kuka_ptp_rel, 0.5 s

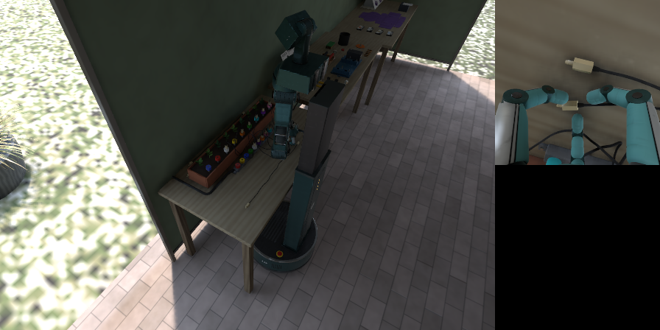R joints 69 -13 109 -26 -58 -138, 147 -301 826, 3 -10 -99, 25 96 -9, 36, tips 0 -24 136, 21 12 136, -26 15 137. Torso joints 762. Base. Camera -397 1081 2154, 37 -57 -73, -85 -53 -1

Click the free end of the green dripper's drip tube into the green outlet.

PTP_REL {A1 0.01, A2 -0.01, A3 3.47, A4 0.89, A5 -3.10, A6 -1.75}
GRIP(38.0)
SET_thumb({thumb_x 0.0, thumb_y -3.0, thumb_z 1.3})
SET_index({index_x 2.7, index_y 0.6, index_z 0.8})
SET_middle({middle_x 1.6, middle_y -0.6, middle_z 0.3})
